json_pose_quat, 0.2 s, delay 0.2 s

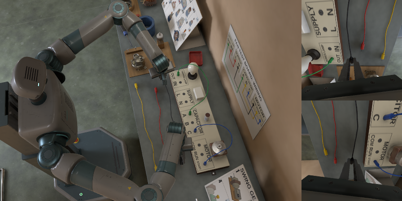R 598 -287 86, 3 -27 -96, 99 -15 7, 14. L 617 214 85, 5 27 -96, -99 -10 -8, 14. Base. Camera 483 -669 1555, 2 45 -89, 98 -21 -8
{"right": {"position": [0.598, -0.287, 0.086], "rotation": [0.114, 0.754, 0.642, -0.079], "gripper": 0.014}, "left": {"position": [0.617, 0.214, 0.085], "rotation": [0.120, -0.740, 0.658, 0.072], "gripper": 0.014}, "base": [0.000, 0.000, 0.000]}

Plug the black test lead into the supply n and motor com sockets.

{"right": {"position": [0.608, -0.288, 0.130], "rotation": [0.025, 0.798, 0.600, 0.060], "gripper": 0.000}, "left": {"position": [0.626, 0.205, 0.130], "rotation": [0.030, -0.785, 0.615, -0.069], "gripper": 0.000}}
